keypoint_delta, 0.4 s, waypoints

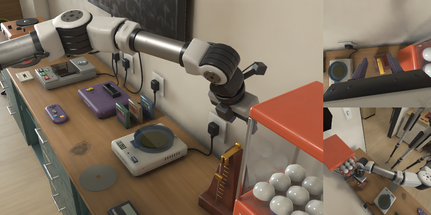R 200 482 693, 38 87 32, 66 0 -76, 55. Camera 763, 0 53 85, 100 0 0

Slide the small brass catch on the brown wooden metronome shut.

R505515504525500470473500531
